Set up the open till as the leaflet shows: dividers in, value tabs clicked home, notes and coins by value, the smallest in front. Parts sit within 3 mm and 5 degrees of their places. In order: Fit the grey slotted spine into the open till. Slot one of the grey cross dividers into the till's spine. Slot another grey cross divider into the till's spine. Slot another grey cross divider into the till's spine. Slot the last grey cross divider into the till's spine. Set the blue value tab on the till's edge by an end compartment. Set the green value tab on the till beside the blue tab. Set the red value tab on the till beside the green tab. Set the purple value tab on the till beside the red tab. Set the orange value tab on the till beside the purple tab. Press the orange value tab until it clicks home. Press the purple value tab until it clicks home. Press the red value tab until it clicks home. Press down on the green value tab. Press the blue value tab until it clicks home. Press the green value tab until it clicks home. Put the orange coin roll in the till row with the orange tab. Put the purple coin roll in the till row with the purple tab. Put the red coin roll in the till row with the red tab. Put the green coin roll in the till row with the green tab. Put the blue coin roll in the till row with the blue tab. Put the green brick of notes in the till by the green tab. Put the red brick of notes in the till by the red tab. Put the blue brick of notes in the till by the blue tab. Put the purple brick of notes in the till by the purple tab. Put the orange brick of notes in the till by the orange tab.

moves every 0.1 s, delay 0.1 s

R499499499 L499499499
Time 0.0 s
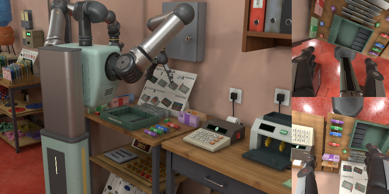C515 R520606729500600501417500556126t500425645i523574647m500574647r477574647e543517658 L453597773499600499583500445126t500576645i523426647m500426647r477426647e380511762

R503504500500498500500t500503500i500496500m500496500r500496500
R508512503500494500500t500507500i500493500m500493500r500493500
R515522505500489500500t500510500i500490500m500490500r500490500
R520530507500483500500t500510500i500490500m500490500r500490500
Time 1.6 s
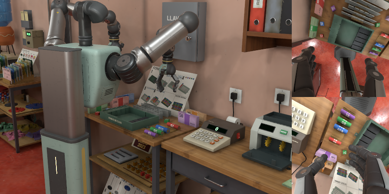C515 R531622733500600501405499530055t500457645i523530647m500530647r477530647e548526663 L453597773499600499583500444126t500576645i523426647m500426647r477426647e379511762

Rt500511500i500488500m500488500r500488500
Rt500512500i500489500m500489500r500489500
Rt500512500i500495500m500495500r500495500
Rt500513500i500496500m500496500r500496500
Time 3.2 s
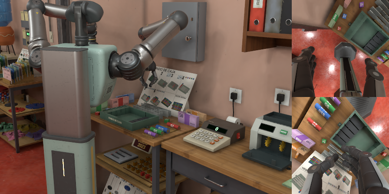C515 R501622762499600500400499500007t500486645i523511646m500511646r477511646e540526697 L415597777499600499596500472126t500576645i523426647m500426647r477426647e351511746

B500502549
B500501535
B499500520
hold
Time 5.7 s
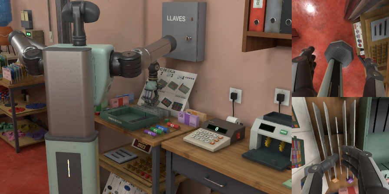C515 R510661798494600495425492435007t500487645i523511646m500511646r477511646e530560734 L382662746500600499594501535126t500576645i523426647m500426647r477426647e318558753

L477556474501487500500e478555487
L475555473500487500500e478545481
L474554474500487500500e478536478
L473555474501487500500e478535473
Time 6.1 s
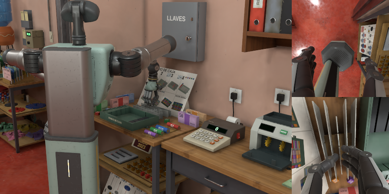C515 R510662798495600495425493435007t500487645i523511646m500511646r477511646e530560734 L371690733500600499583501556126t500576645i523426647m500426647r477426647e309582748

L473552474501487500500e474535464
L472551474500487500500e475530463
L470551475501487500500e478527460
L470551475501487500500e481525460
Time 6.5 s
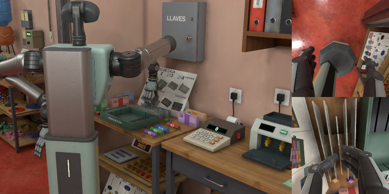C515 R510662798495600495425493435007t500487645i523511646m500511646r477511646e530560734 L359714721500600499570501572126t500576645i523426647m500426647r477426647e299597735

L468551475501487499500e487523464
L468551476501487499500e494521475
L469549476501487499500
R500500499 L472546477501488499500e503523484
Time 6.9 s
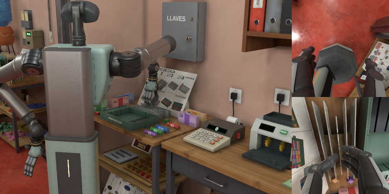C515 R510662798495600495425493435007t500487645i523511646m500511646r477511646e530560734 L345737710499600499554501584126t500576645i523426647m500426647r477426647e293607720

L477536481501490499500e504520485
L484524487500493499500e504514491
L492513494
L498504498500499500500
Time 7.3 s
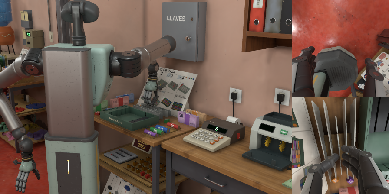C515 R509662798495600495425493435007t500487645i523511646m500511646r477511646e530560734 L334753702500600499541501591126t500576645i523426647m500426647r477426647e295616714

R501499499 L500499499
hold
hold
hold
hold
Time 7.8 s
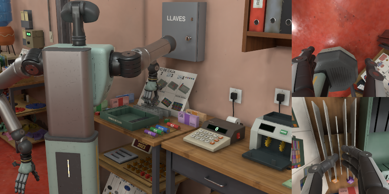C515 R510662798495600495425493435007t500487645i523511646m500511646r477511646e530560734 L334755702500600499540501592126t500576645i523426647m500426647r477426647e295616714

R500507500
R500515500
R500517500
R500514500
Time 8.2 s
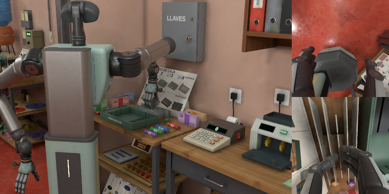C515 R510666798495600495425493435007t500487645i523511646m500511646r477511646e530562735 L334755702500600499540501592126t500576645i523426647m500426647r477426647e295616714

R500508499
hold
hold
R501502498500501500500t500502501i500498501m500498501r500498501
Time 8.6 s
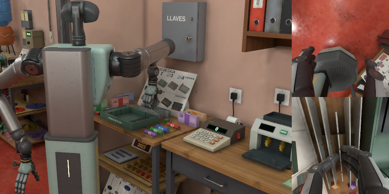C515 R509669799495600496424493435004t500489644i523511646m500511646r477511646e529564736 L334755702500600499540501592126t500576645i523426647m500426647r477426647e295616714

Rt500504501i500496501m500496501r500496501
R501501498
Rt500501500
Rt500510495i500495497m500495497r500495497
R501499498t500520488i500490494m500490494r500489494
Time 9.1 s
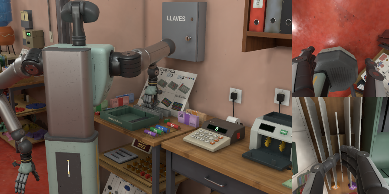C515 R510669799495600496424493435000t500490646i523508647m500508647r477509648e529564736 L334755702500600499540501592126t500576645i523426647m500426647r477426647e295616714

R500494498t500527483i500486493m500486493r500486493
R499485499500498500500t500525484
R499472497500492500500
R498464492500486500500t500524485r500486493
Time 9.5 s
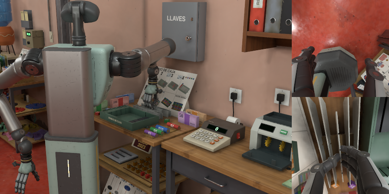C515 R509666798495600495425493435000t500493644i523507646m500507646r477507646e530563735 L334754702500600499540501592126t500576645i523426647m500426647r477426647e295616714

R493471479500479501500
R486483467499473501500
R482491465498468501500
R479495468498463501500e498485496
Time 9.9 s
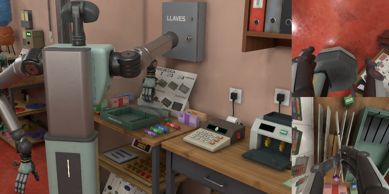C515 R506655790496600494448493415000t500493644i523507646m500507646r477507646e533553730 L334755702500600499540501592126t500576645i523426647m500426647r477426647e295616714

R475497467498458500500e494485499
R471497465498453500500e495492501
R469498464498451500500e494495503
R471499464498454500500e490492504
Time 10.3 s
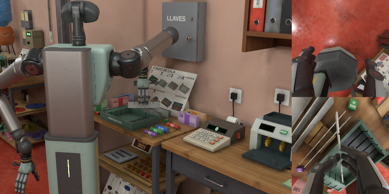C515 R495653776501600490509490401000t500493644i523507646m500507646r477507646e533548728 L334754702500600499540501592126t500576645i523426647m500426647r477426647e295616714

R474501468498463500500e488492505
R479504473498474500500
R487507483499486500500
R494509492499494500500
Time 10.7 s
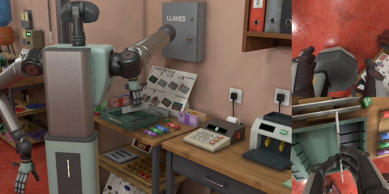C515 R483654762508599491561488422000t500493644i523507646m500507646r477507646e529545730 L334755702500600499540501592126t500576645i523426647m500426647r477426647e295616714

R499507497
hold
hold
hold
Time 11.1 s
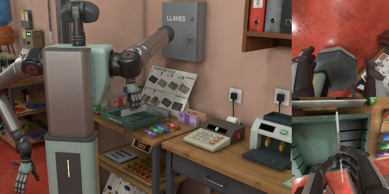C515 R481657760509599490565487426000t500493644i523507646m500507646r477507646e527546732 L334755702500600499540501592126t500576645i523426647m500426647r477426647e295616714

hold
hold
hold
Ri500485493m500486493
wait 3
R502503499501500500500
R503506498
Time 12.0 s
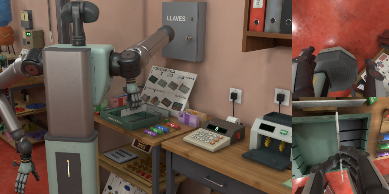C515 R482657761509599490565487425000t500493644i523507646m500507646r477507646e527546732 L334755702500600499540501592126t500576645i523426647m500426647r477426647e295616714

R503506497
R503504498
R500502500
R497501501
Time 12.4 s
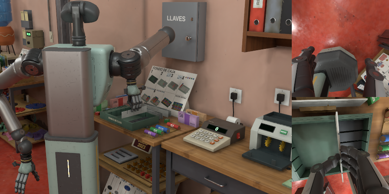C515 R483659760509599491565487425000t500493644i523507646m500507646r477507646e528548732 L334755702500600499540501592126t500576645i523426647m500426647r477426647e295616714

R498501501
R501500501
R503500499
R504500496
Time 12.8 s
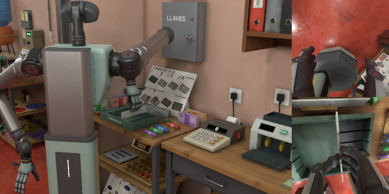C515 R482660761509599491565487425000t500493644i523507646m500507646r477507646e527548733 L334755702500600499540501592126t500576645i523426647m500426647r477426647e295616714

R503500495
R502500496
R500501498
R498501500
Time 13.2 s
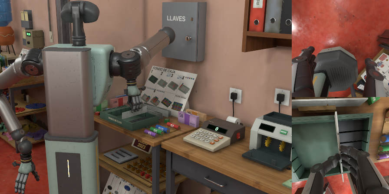C515 R483660760509599491565487425000t500493644i523507646m500507646r477508646e528548732 L334755702500600499540501592126t500576645i523426647m500426647r477426647e295616714

R497500501
R497500502
R500501501
R502501499
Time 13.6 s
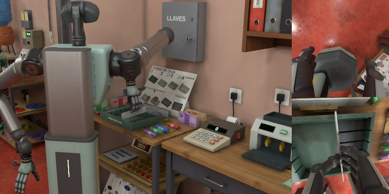C515 R482661761509599491565487425000t500493644i523507646m500507646r477508646e527549733 L334755702500600499540501592126t500576645i523426647m500426647r477426647e295616714

R503500498
R502500497
hold
hold
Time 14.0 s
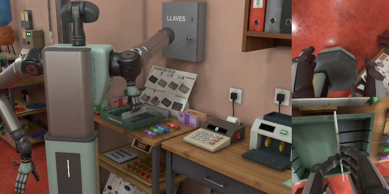C515 R482661760509599491565487425000t500493644i523506646m500507646r477508646e528549733 L334755702500600499540501592126t500576645i523426647m500426647r477426647e295616714

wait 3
R501500497
R502499496
R502499496
hold
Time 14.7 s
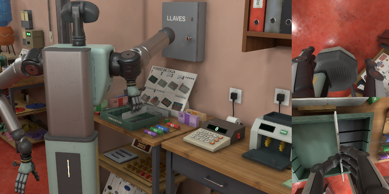C515 R483661760509599491565487425000t500493644i523507646m500507646r477508646e528549732 L334755702500600499540501592126t500576645i523426647m500426647r477426647e295616714

R499500499
R497500501t500523487i500487494r500485493
R496499502
R496500502
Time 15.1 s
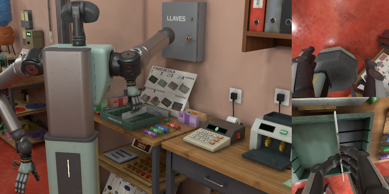C515 R482661760509599491565487425000t500493644i523506646m500507646r477508646e528549732 L334754702500600499540501592126t500576645i523426647m500426647r477426647e295616714

R498500501
hold
R501499498
R503500496t500523486r500483492
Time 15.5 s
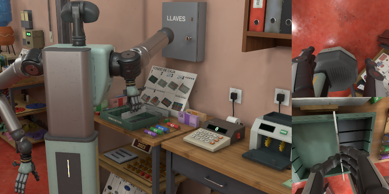C515 R481661761509599491565487425000t500493644i523506646m500507646r477508647e527549733 L334755702500600499540501592126t500576645i523426647m500426647r477426647e295616714

R504500496
R503500496
R501500498
R500500500
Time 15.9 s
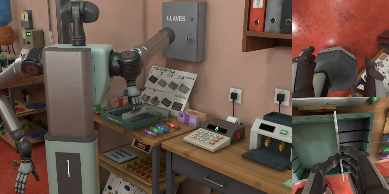C515 R482661760509599491565488425000t500493644i523506646m500507646r477508647e528549732 L334755702500600499540501592126t500576645i523426647m500426647r477426647e295616714

R499500501
hold
hold
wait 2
R501495499
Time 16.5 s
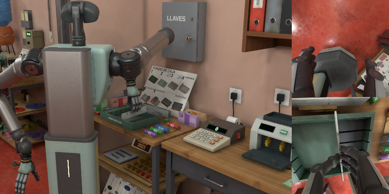C515 R482661760509599491565487425000t500493644i523507646m500507646r477508647e528549733 L334755702500600499540501592126t500576645i523426647m500426647r477426647e295616714

R501491499
R500489498
R500490498
hold
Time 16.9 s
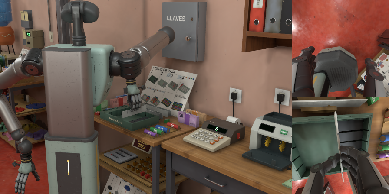C515 R482659760509599491565487425000t500493644i523507646m500507646r477508646e528547732 L334755702500600499540501592126t500576645i523426647m500426647r477426647e295616714

R501498499
hold
hold
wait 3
R500503499499501501500e498500502
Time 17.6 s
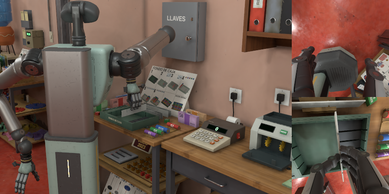C515 R482657760509599491565487425000t500493644i523507646m500507646r477508646e528547731 L334755702500600499540501592126t500576645i523426647m500426647r477426647e295616714

R500506499498502501500
R501506498
R501504498
R500503499
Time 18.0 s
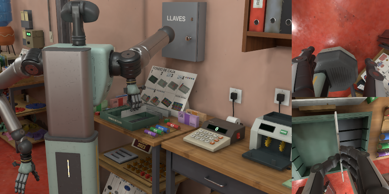C515 R482658760508599489564487424000t500493644i523507646m500507646r477508646e528547732 L334755702500600499540501592126t500576645i523426647m500426647r477426647e295616714

R498501500
R499500501
R501500501
R503501499
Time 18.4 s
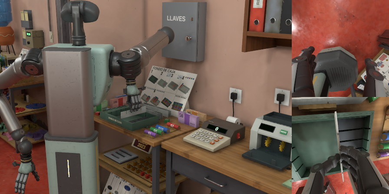C515 R481660760508599489564486424000t500493644i523507646m500507646r477508646e527548733 L334755702500600499540501592126t500576645i523426647m500426647r477426647e295616714

R503500497
R503500496
R502501496
R500501497
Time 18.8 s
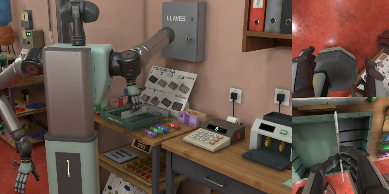C515 R482660760508599489564487424000t500493644i523507646m500507646r477507646e528548732 L334755702500600499540501592126t500576645i523426647m500426647r477426647e295616714

R498501499
R498501501
R498500503
R500500502
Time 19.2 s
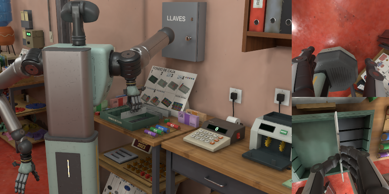C515 R482660760508599489564486424000t500493644i523507646m500507646r477507646e527549733 L334755702500600499540501592126t500576645i523426647m500426647r477426647e295616714

R502500500
R503500498
R502500498
hold
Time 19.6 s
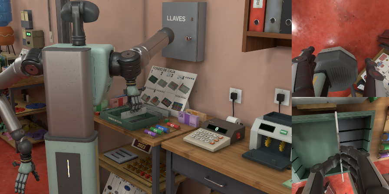C515 R482661760508599489564486424000t500493644i523507646m500507646r477507646e527549733 L334755702500600499540501592126t500576645i523426647m500426647r477426647e295616714

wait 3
Rm500486494r500483491
hold
hold
R501501499
R501503499
R501505499
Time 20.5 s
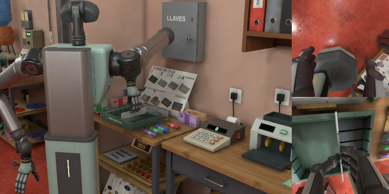C515 R482661760508599489564487424000t500493644i523507646m500507646r477507646e528549733 L334755702500600499540501592126t500576645i523426647m500426647r477426647e295616714

R501506499
R501506499
R501505499
R501505499
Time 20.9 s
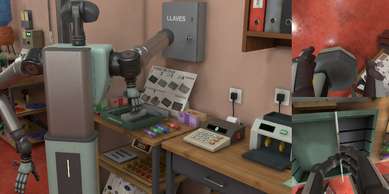C515 R482664760508599489564486424000t500493644i523507646m500507646r477507646e527551734 L334755702500600499540501592126t500576645i523426647m500426647r477426647e295616714

R501505499
R501505499
R501506499
R501506499
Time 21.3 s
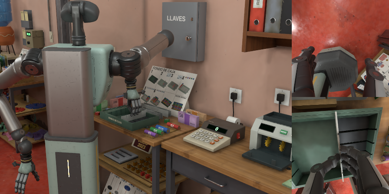C515 R482666760508599489564487424000t500493644i523507646m500507646r477507646e527552734 L334755702500600499540501592126t500576645i523426647m500426647r477426647e295616714

R501505499
R501505499
R501505499
R501504499
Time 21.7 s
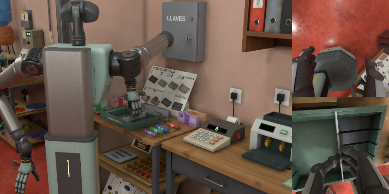C515 R482669760508599489564486424000t500493644i523507646m500507646r477507646e527554735 L334755702500600499540501592126t500576645i523426647m500426647r477426647e295616714

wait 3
Rt500512494i500493497m500493497r500491496
Rt500501500i500499500m500499500r500499500
Rt500499500i500501500m500501500r500501500
hold
Rt500500499i500501499m500501499r500501499
Rt500499500i500501500m500501500
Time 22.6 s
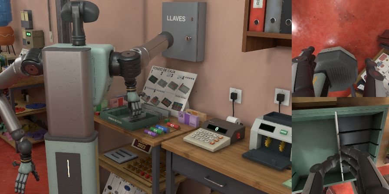C515 R482670760508599489564486424001t500490644i523509646m500509646r477509647e527555735 L334755702500600499540501592126t500576645i523426647m500426647r477426647e295616714

Rt500499500i500502500m500502500r500502500
Rr500501500
Rt500499499i500501500m500501500
Rt500499500
Rt500498500i500501500r500501500
Rt500498501m500501500
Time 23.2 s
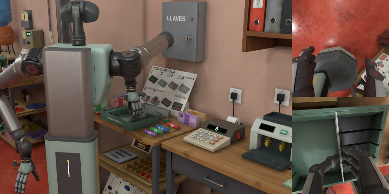C515 R482670760508599489564486424003t500489644i523510646m500511646r477511646e527555735 L334755702500600499540501592126t500576645i523426647m500426647r477426647e295616714

hold
R501495500
R502487501500501501500
R507483507500504501500
R515484516501507500500e511502493
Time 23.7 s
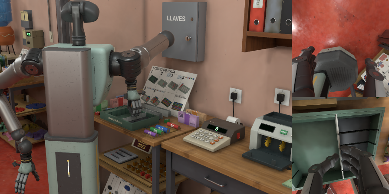C515 R482666761507599489563487423006t500487645i523511646m500511646r477511646e528554734 L334755702500600499540501592126t500576645i523426647m500426647r477426647e295616714

R522488524501516500500
R527492529501530500500
R529493533502541500500
R531494535502545500500
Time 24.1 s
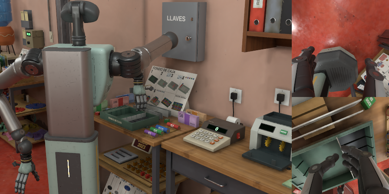C515 R492662772503599489534488407006t500487645i523511646m500511646r477511646e532555731 L334754702500600499540501592126t500576645i523426647m500426647r477426647e295616714

R534495537502546500500
R534495538502546499500e499508503
R533496537502546498500e493506507
R530497535502544498500e491506508
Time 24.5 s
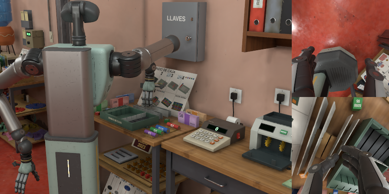C515 R507659789496600491465490407006t500487645i523511646m500511646r477511646e535559731 L334754702500600499540501592126t500576645i523426647m500426647r477426647e295616714

R527499531502535498500e489510510
R524500528502522499500
R518503521501511499500
R511507510500505499500
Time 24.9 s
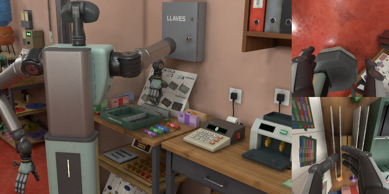C515 R517659801494600495428492431006t500487645i523511646m500511646r477511646e530563735 L334754702500600499540501592126t500576645i523426647m500426647r477426647e295616714

R505506504
R501503500
R500500499501500500500
hold
